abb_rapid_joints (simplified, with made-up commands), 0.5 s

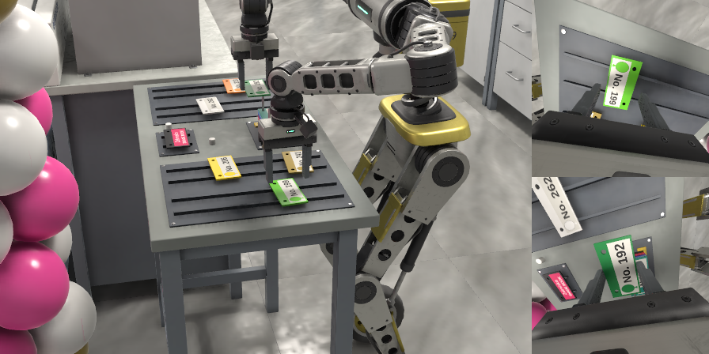R joints 105 29 -102 115 -80 80 -5, 362 -66 109, 0 0 -100, -100 2 0, 55. L joints 108 73 -118 118 -91 79 -43, 369 325 52, 0 0 -100, 100 6 0, 67. Torso joints 398. Base. Camera 677 1692 765, -17 -87 -46, -98 20 -1
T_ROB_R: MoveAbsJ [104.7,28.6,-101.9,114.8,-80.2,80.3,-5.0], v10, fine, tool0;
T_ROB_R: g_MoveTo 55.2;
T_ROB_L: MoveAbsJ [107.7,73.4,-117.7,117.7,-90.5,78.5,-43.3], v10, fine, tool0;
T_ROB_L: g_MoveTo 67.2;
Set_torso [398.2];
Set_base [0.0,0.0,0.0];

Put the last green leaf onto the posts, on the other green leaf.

T_ROB_R: MoveAbsJ [104.6,21.2,-100.2,116.2,-79.6,79.7,3.5], v150, fine, tool0;
T_ROB_R: g_MoveTo 49.2;
